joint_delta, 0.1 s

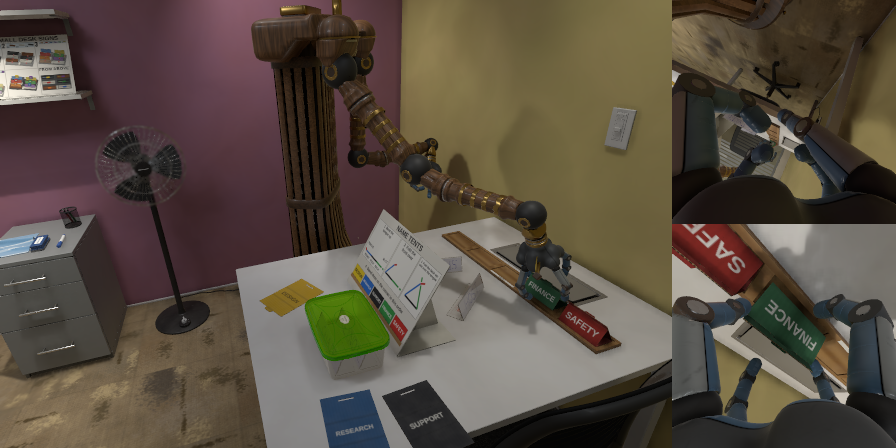R joints 19 38 23 52 7 -80 -160, 794 -550 76, 33 18 -93, -50 87 -1, 125, tips 0 -72 179, 67 0 179, 0 72 179, -68 0 179. L joints 36 -9 -7 106 38 -114 -112, 431 238 69, 1 -66 -75, 7 75 -65, 15, tips 0 0 179, 34 0 132, 0 -34 132, -34 0 132. Torso joints 453. Base. Camera 393 -1719 814, -21 88 -42, 98 21 -5

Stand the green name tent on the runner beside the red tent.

R498496500506500500501485t500503500i501500500m500496500r499500500 L500500500500500500500501t500499500i500500500m500500499r500501501 B500500500
